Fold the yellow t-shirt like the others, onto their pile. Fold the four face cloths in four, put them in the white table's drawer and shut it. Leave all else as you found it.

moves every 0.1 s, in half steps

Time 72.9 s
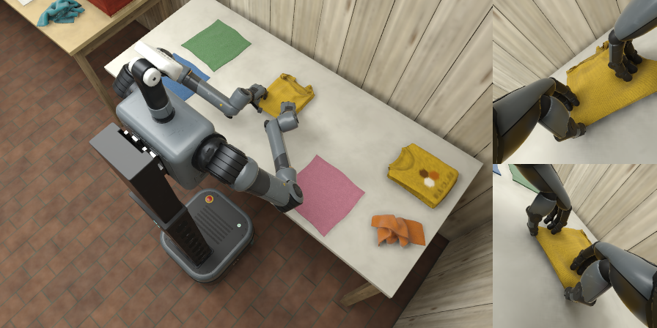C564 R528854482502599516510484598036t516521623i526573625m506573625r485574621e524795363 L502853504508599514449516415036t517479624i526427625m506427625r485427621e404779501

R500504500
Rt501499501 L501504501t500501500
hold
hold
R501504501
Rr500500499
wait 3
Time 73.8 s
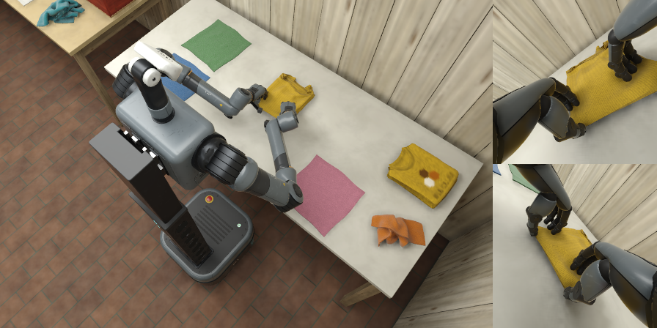C564 R528854482502599516510484598037t517520624i526573625m506573625r485573620e524795363 L503853504508599514449516415036t517480623i526427625m506427625r485427621e404779501

R500506500r500500501 L499506501
Rt500502499r500497501 Lt500499500i500501500m500501500r500503500
R501508501t500509498i500496499m500498499r501494501 L500506503t501489498i500505499m500503499r500505500
R503506503t501519496i499491499m500495499 L503506503t502478495i499511498m500506498
R502506506t503529491i499484496m500492498 L504506504t503467489i499518495m500510497r500503500
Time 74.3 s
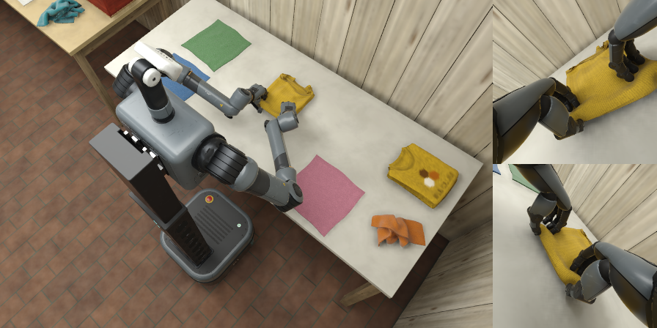C564 R528854483502599516510484598022t517532622i525568624m506571624r485569621e524795363 L503854504508599514449516415019t518467621i525432624m506431623r485431621e404780501

Rt504532487i498481494m500489497r500498499 L503504503t503469487i498519494m500511497r500503500
R501506501t503524489i499484494m500490497r500496500 L500504503t503479491i499516495m500509498r500504500
R503506500i499485495m500491498r500496500 L500504503t503482492i499517495m500509498r500505500
R501506501t502517492m500491498r500496500 L501506504t503482492m500510498r500504500
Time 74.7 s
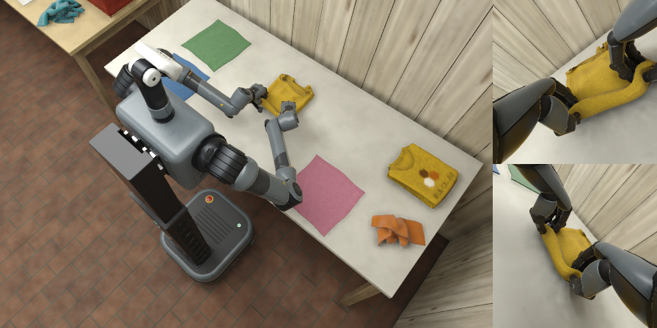C564 R529854484502599517510483598004t519544618i525563623m506565623r486565621e524795364 L503854505508599514449516415006t518458619i525436623m506435623r486436621e404780501

R503506503t502518492i499483495m500491498r500496500 Lt503480490i498518494m500511497r500504500
R503508503t503519490i499482494m500490497r500496500 L501506504t503478490i498519494m500511497r500504500
R503508503t503520490m500490497r500496500 Lt504477489i498519493m500511497
R504508502t503521489i498481493m500489497r500496499 L501508504i498519493r500503500
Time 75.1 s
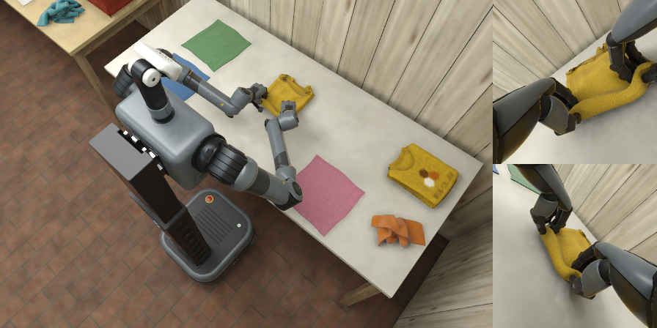C564 R529854484502599517510483598003t519544619i525563624m506563623r486562622e524795365 L503854505508599514449516415005t517458620i525437624m506436624r486440621e404780501

R504508502t503522489 L502508506t504475488i498520492m500512496r500503500
R505508503i498480493
R504510504t503523488m500489496r500497500 L502508506t504475487
Lt504474487i498521492m500513496r500501500
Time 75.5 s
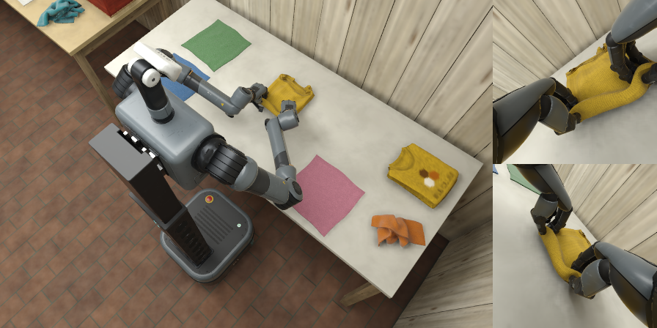C564 R529854485502599517510483598003t519543619i525562624m506562624r486559621e524795365 L504853506508599514449516415004t517458620i525437624m506437624r487443621e405780501

R503508500t503524488i498480492 L501506504
Rm500489496r500498500 Lm500513495r500501500
Ri498479492 Lt504473486i498522491m500513494r500502500
Rt503525487r500497499
Ri498478491m500488495
Li498522491
Lm500513495
R504506502 L501506504
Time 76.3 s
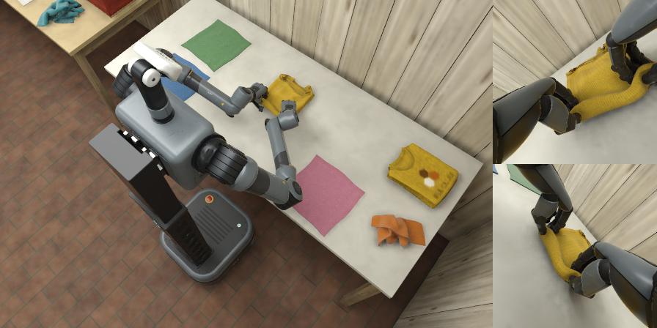C564 R529854485502599517510483598002t519543620i525562625m506562624r486558621e524795365 L504853506508599514449516415004t517459621i525438625m506438625r487445621e405779501

R507500505 L504498507
R509492508 L506490510t504472485m500514494
R511482509497500500500t503526486r500498500 L508482512i498522491r500501500
R508476509 L506476510
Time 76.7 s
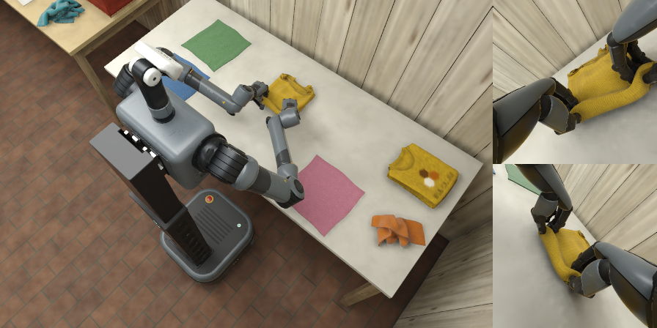C564 R530852486502599515510484598002t519544620i525562625m506562624r487557621e526794366 L505851507508599514449516415004t517459621i525438625m506438625r487445621e405779502

R508472509 L507472507499500499500
R508470509 L507470507i498523490
R508468509 L508468509t505471485
R507468507499500501500 L508468509
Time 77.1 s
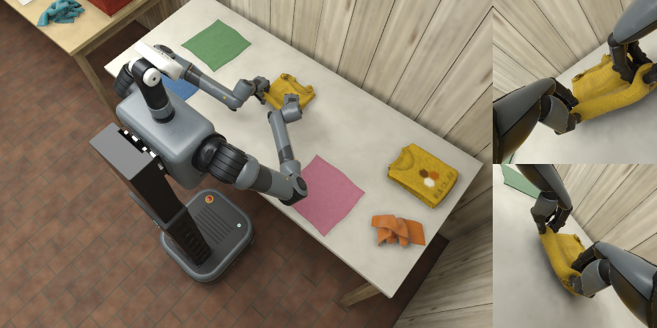C564 R532846488502599515510485598002t519544620i525562625m506562625r487557621e528791368 L506845509508599513450515415004t517459621i525439625m506438625r487446621e404776503

R507466507 L507466507e502482511
R505464506 L504464507m500514494e501480513
R505460503 L503462503e499482511
R503460500 L503462503r500501500
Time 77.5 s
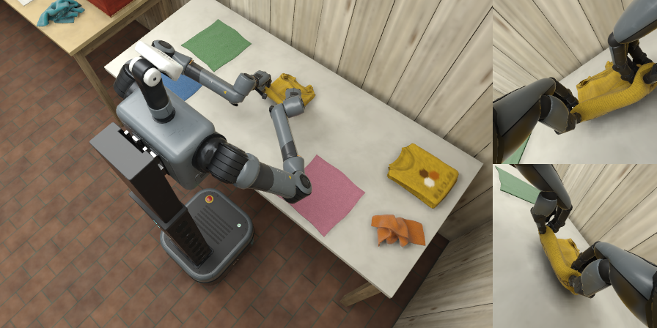C564 R533838489501599515510485598002t519544620i525562625m506562625r487557621e531789368 L508837510508599513449515415004t517459621i525439625m506438625r487446621e405773505

R501458501 L501458501
R501458501 L501458501
R503454500 L501456501t504470484
R500454500 L500454503
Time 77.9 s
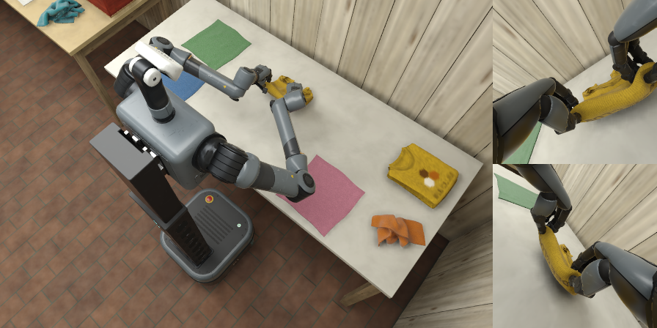C564 R534829489501599515510485598002t519544620i525562625m506562625r487557621e534786368 L508828511508599513449515415004t517459621i525439625m506439625r487446621e404769507

R500452500 L500454503e497476511
R501454499 L500454500
R501452499 L500454500i498524490
R500454500 L499456501499500501500
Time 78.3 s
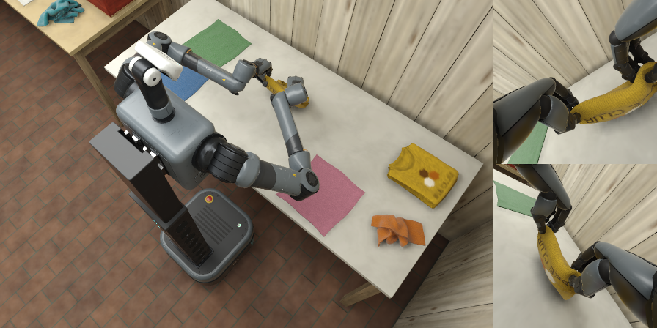C564 R534819489501599515510485598002t519544620i525562625m506562625r487557621e536782369 L508819511508599513450515415004t517459621i525438625m506438625r487446621e403765509

R500452500499502501500m500487495 L500454500499502501500
R499452499497504500500 L499454499499502501500
R496454496497506500500 L497454497499502501500
R493454493496506501500r500499500 L495456494497504503500e495474510
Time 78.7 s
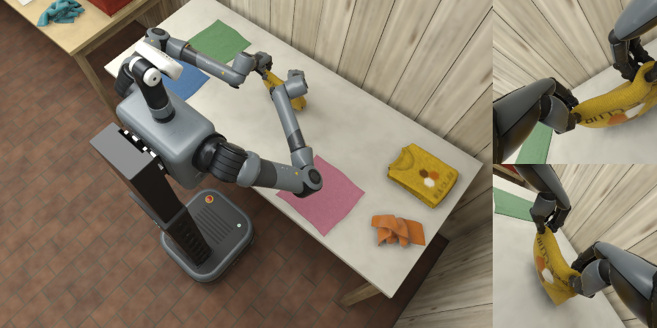C564 R534810489502599513512487598002t519544620i525562625m506562625r487556621e538779370 L508810511508599512448514415004t517459621i525439625m506439625r487446621e403762511

R494454490496506501500 L492454491497504503500
R489456488496506501500i498477491 L489456488497504503500m500514494
R488458487496506501500 L488458487497504503500
R488458487496506501500 L488458487497504503500
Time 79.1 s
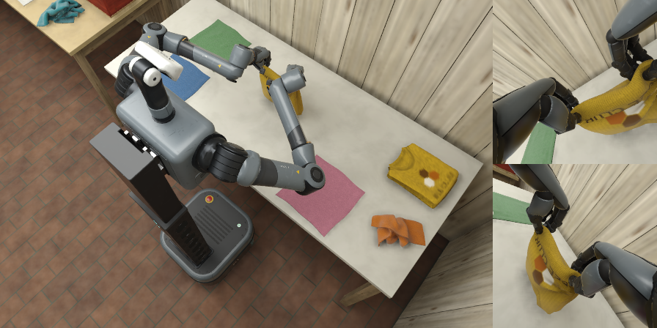C564 R532799486501599510518490598002t518543620i525562625m506562625r487556621e540776371 L506799508506599509445511417003t517459621i525439625m506439626r487446621e401757512

R488462487497506500500i498477490m500487494r500499499 L488462487497504503500r500501500
R488464487497506500500t503527485 L488464487496504501500
R488466487497504500500 L488466487
R488468487497502500500r500499500 L488468487e494480505
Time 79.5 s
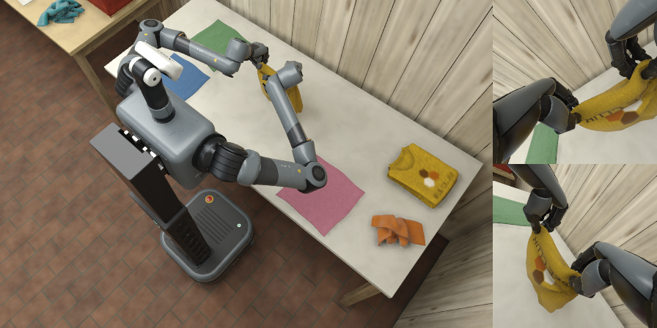C564 R529792483501600508522492597002t518543620i525562625m506562625r487555621e542774371 L503791506505600507443509418003t517459621i525439625m506439626r487447621e400754513

R488470487e510484499 L488470487m500514494
R490472485 L488472487
R488476484 L487476485
R487478485 L488476487
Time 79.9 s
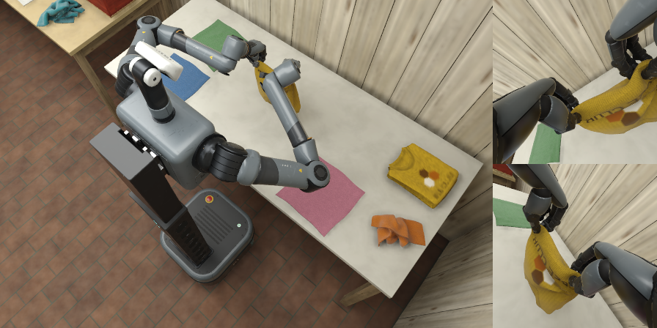C564 R527786480502600508522492597002t518543620i525562625m506562625r487555621e543772371 L500786502505600507443509418003t517459621i525439625m506439626r487447621e399751514

R488478487 L488478487
R489480488 L488480487
R489482488 L489482488
R491486490 L492486491
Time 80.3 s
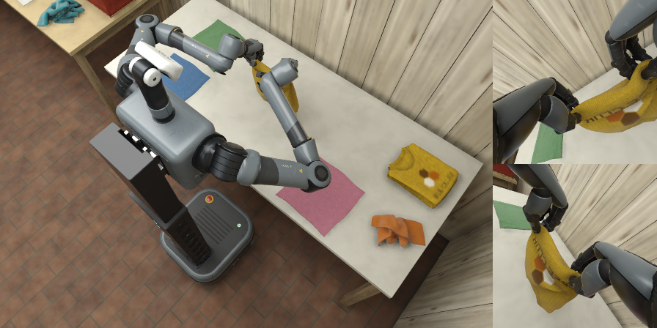C564 R524782477502600507522492597002t518543620i525562625m506562625r487555621e544771370 L498781500505600507443509418003t517459621i525439625m506439626r487447621e398749514

hold
L499498499
hold
hold
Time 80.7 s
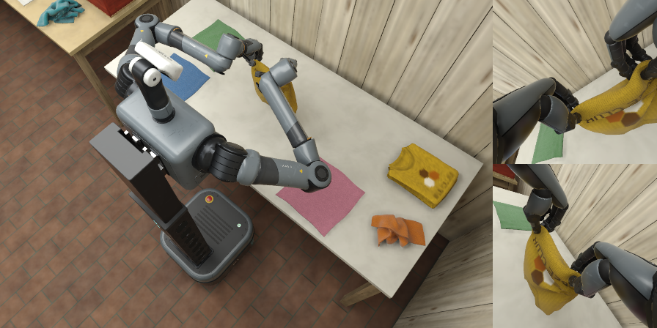C564 R524781477502600507522492597002t518543620i525562625m506562625r487555621e544770370 L497780499505600507443509418003t517459621i525439625m506439626r487447621e398749514

hold
hold
hold
hold
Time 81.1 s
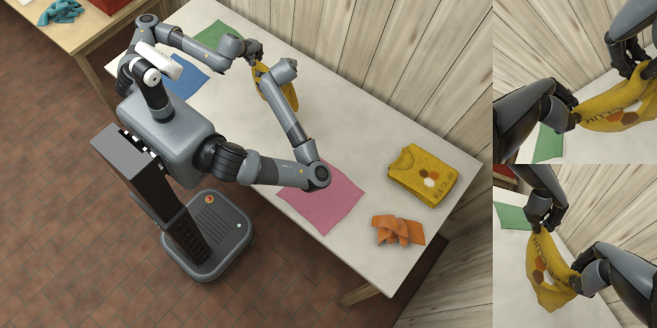C564 R523781477502600507522492597002t518543620i525562625m506562625r487555621e544770370 L497780499505600507443509418003t517459621i525439625m506439626r487447621e398749514

hold
hold
hold
hold
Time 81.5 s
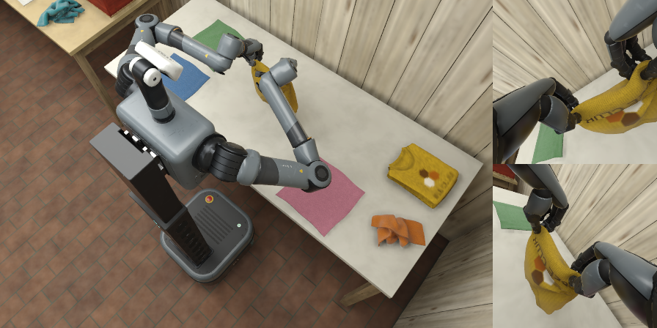C564 R524781477502600507522492597002t518543620i525562625m506562625r487555621e544770370 L497781499505600507443509418003t517459621i525439625m506439626r487447621e398749514

hold
hold
hold
hold
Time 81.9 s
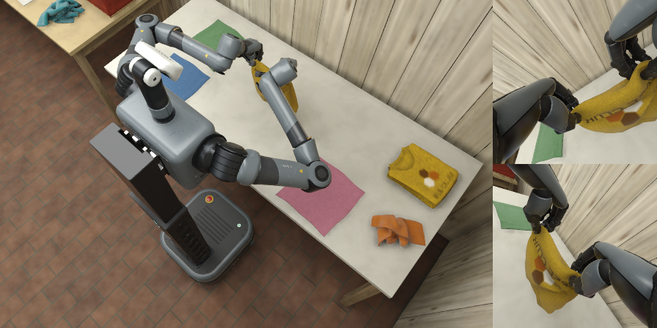C564 R524781477502600507522492597002t518543620i525562625m506562625r487555621e544770370 L497781499505600507443509418003t517459621i525439625m506439626r487447621e398749514

hold
hold
hold
B500500497
B500500492
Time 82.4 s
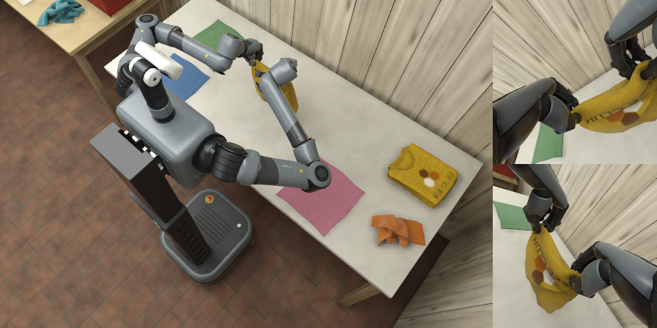C564 R524781477502600507522492597002t518543620i525562625m506562625r487555621e544770370 L497781499505600507443509418003t517459621i525439625m506439626r487447621e398749514

B500500484
B500500475
R502500496 B500500468
B500500462
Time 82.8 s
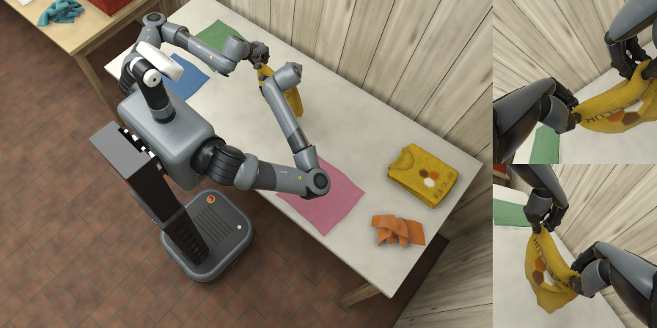C564 R528781472502600507527492596002t518543620i525562625m506562625r487555621e542770362 L503781495506600506439509421003t517459621i525439625m506439626r487447621e406749516

R503498497 L501500499 B500500457
R501498499 L501500499t504469484 B500500451
L501498498500502500500 B500500446
Lm500514493 B500500440
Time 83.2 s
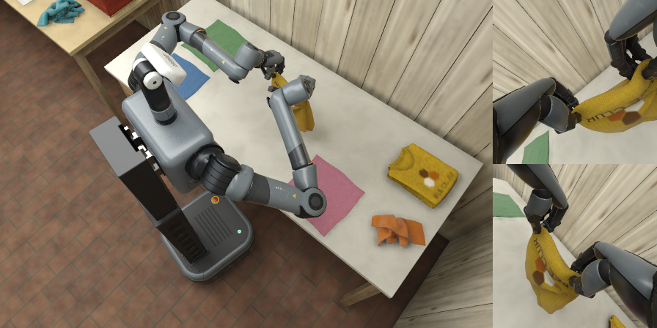C564 R540781454503600507542492590002t517543620i525562625m506562625r487555621e537770345 L519781481507600505427508432003t518459622i525439625m506439626r487447621e425749517

R500500497500502500500 Lt504469483i498525489m500515493 B500500435
Lr500501500 B500500430
L499500497 B500500426
B500500422
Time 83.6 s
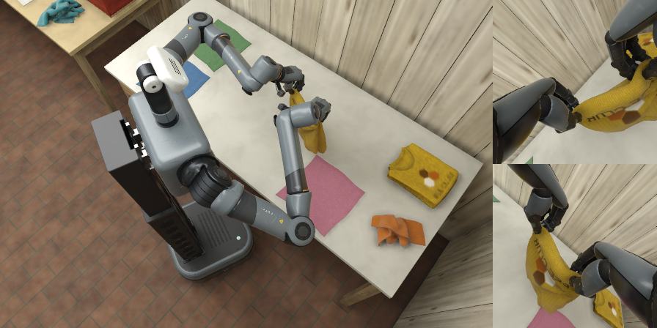C564 R550781429504600506560493580002t517543620i525562625m506562625r487555621e526770323 L536781460507600504415508448003t518459622i525439625m506440626r487448621e451749514

R501500498 B500500419
B500500416
B500500415
B500500414
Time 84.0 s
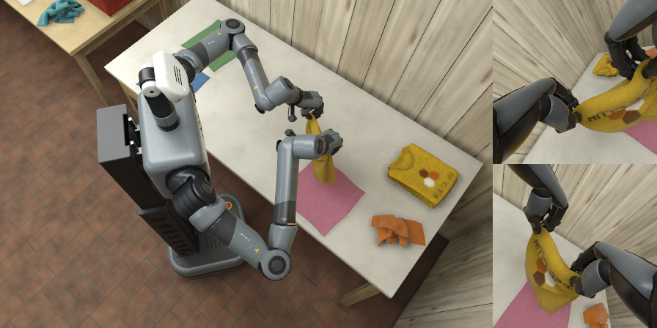C564 R556781397506600505578493563002t516543620i525561625m506562625r487555621e506770300 L549781430508600502405508471002t519459622i525439625m506440625r487448621e480749503

B500500414
B500500414
R498498500 B500500415
B500500415
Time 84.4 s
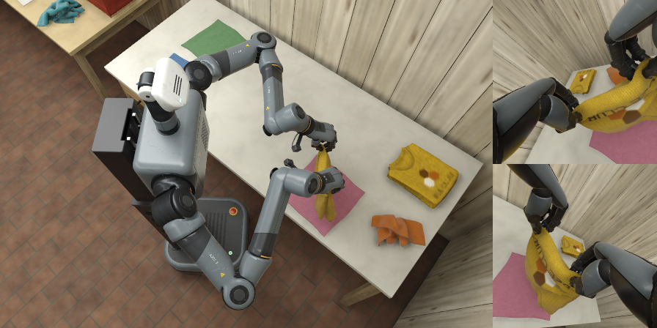C564 R554781363507600503591493541002t516543620i525561625m506562625r487555621e481770282 L556781397508600500400508496002t519459622i525439625m506441625r487448621e507749485

B500500418
B500500420
B500500424
B500500427
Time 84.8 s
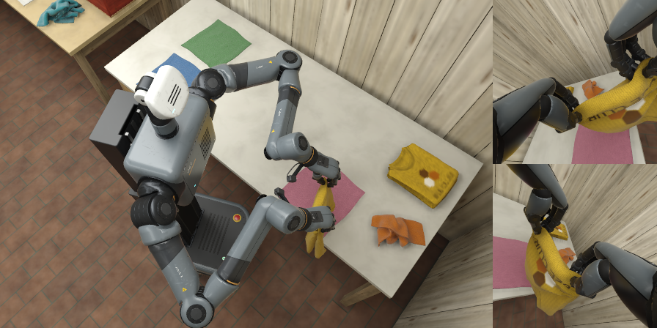C564 R544781333507600502598492518002t515543620i525561625m506562625r487555621e454770271 L554781366508600498402508520002t519459622i525439625m506441625r487448621e528749463

B500500432
Rm500486494 B500500438
B500500443
B500500447
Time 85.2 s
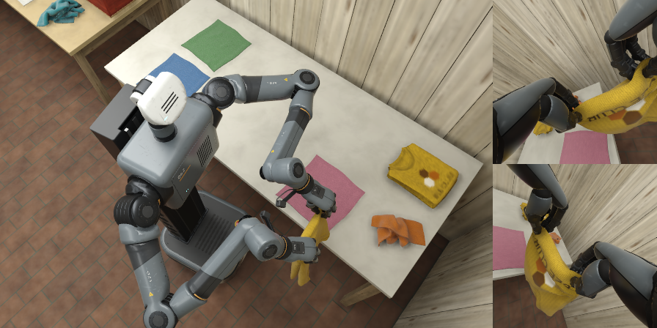C564 R531781311508600500600492499002t515543620i525561625m506562625r487556621e431770268 L547781341508600496408508538001t519458622i525439625m506441625r487448621e540749442

R501500502 B500500453
B500500460
L502500503 B500500468
B500500474
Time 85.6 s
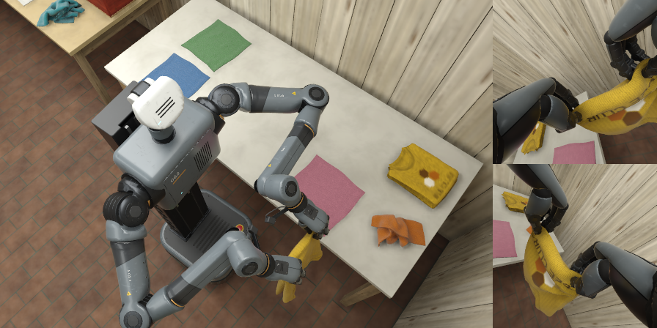C564 R520781298508600499599492487002t514543620i525561625m506562625r487556621e416770268 L540781326507600496413508549001t519458622i525440625m506441625r487448621e545749427

B500500481
R501498502 L500498503 B500500488
R501498502
R501500502 B504500499
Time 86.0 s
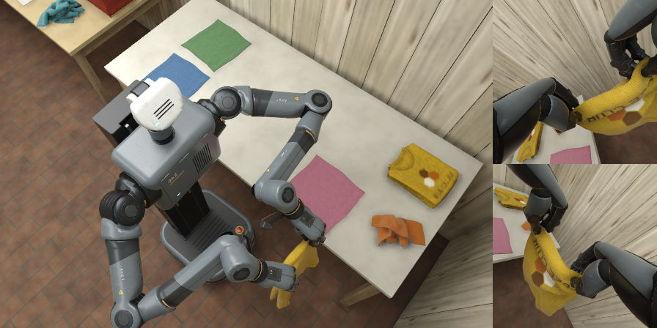C564 R516781295508600499598492483002t514543620i525561625m506562625r487556621e411770268 L537780322507600495415508553001t519458622i525440625m506441625r487448621e547749422

L501500502 B513500500
B523500500
B533500501
R507504492501498502500 B541500501
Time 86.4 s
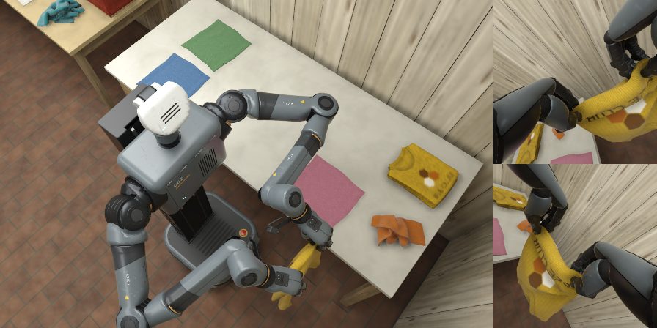C564 R523780290508600499598492483002t514543620i525561625m506562625r487556621e418770263 L544780317507600495415509552001t519458622i525440625m506441625r487448621e554749417

B549500500
B555500500
B561500500
R502502499 B564500500
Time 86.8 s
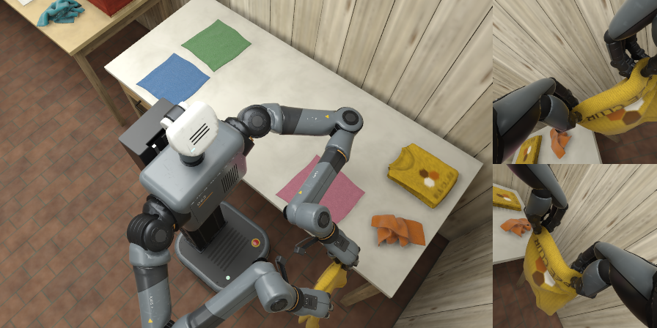C564 R541780275508600499598492484002t514543620i525561625m506562625r487556621e436770248 L562780303507600495415509552001t519458622i525440625m506441625r487448621e572749402

B565500500
B567500500
B565500500
B562500500
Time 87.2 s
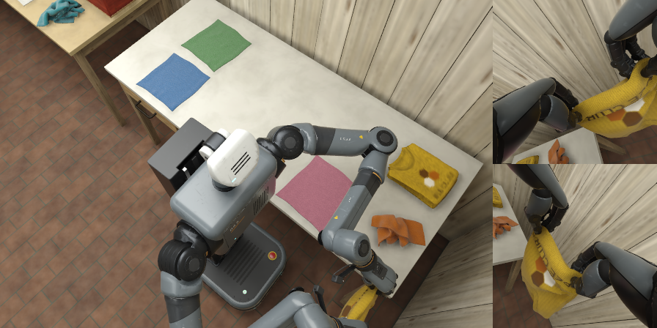C564 R564781257507600499598493484002t514543620i525561625m506562625r487556621e459770231 L585781284507600495415508552001t519458622i525440625m506441625r487448621e594749385

B558500500
B553500500
B546500500
B538500500
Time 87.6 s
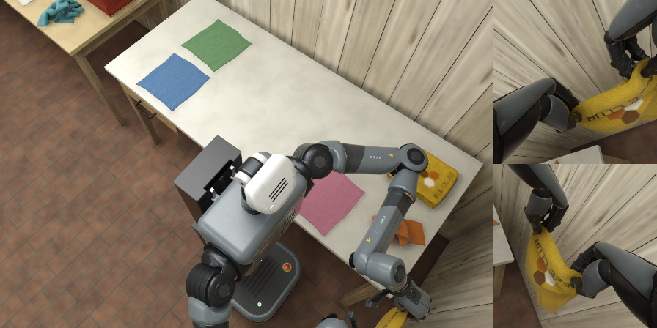C564 R583781242507600499598493484002t514543620i525561625m506562625r487556621e477770216 L603781270507600495415508552001t519458622i525440625m506441625r487448621e612749370

B530500500
B519500500
B509500500
B503500503
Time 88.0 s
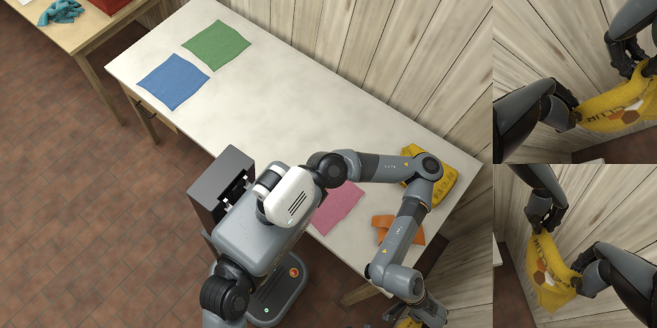C564 R590781237507600499598493484002t514543620i525561625m506562625r487556621e484770211 L611781264507600495415508552001t519458622i525440625m506441625r487448621e619749365

B502500509
B504500519
B506500529
R507502500 L508502501501498502500 B508500538
